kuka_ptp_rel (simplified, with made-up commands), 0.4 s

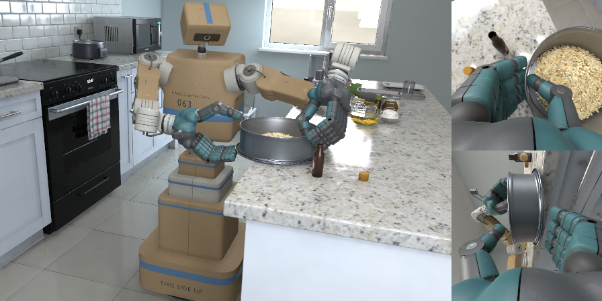R joints 77 -8 41 87 -72 108, 637 309 956, -14 99 -9, 0 -9 -100, 94, tips 0 -62 180, 43 58 184, 14 58 184, -14 58 184, -43 58 184. L joints 54 73 69 -102 95 -113, 663 556 984, 53 -21 -82, -38 -93 0, 0, tips 0 12 179, 43 -10 183, 14 -10 183, -14 -10 183, -43 -10 183. Torso joints 301. Camera 1873 639 1324, -92 -26 -31, -28 96 4

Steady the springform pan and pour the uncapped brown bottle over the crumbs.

R: PTP_REL {A1 1.56, A2 -1.02, A3 -2.80, A4 0.36, A5 1.29, A6 -1.42}
R: GRIP(77.3)
R: SET_thumb({thumb_x 0.0, thumb_y 7.1, thumb_z 0.1})
R: SET_index({index_x 0.0, index_y -4.2, index_z 0.1})
R: SET_middle({middle_x 0.0, middle_y -4.2, middle_z 0.1})
R: SET_ring({ring_x 0.0, ring_y -4.2, ring_z 0.1})
R: SET_little({little_x 0.0, little_y -4.2, little_z 0.1})
L: PTP_REL {A1 -0.02, A2 0.02, A3 0.07, A4 0.01, A5 0.01, A6 0.06}
L: GRIP(0.2)
